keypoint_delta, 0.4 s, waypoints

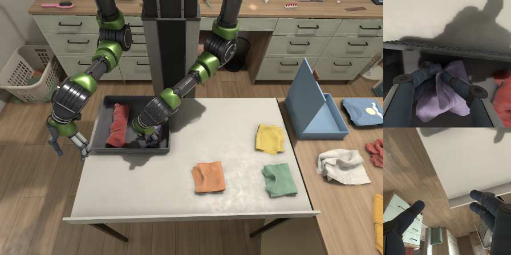R -400 706 348, 2 91 -42, 98 -9 -16, 77, tips 0 -48 145, 12 46 146, -12 46 146. L -169 840 480, 0 100 0, -100 0 -3, 0, tips 0 -3 143, 12 -18 147, -12 -21 145. Base. Camera 868, 3 83 55, 100 -3 0

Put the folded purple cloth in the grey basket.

R500500500496500500505500499t500500500i500500500m500500500 L501504499498499502498499502t500489494i500515494m500505499 B500500500
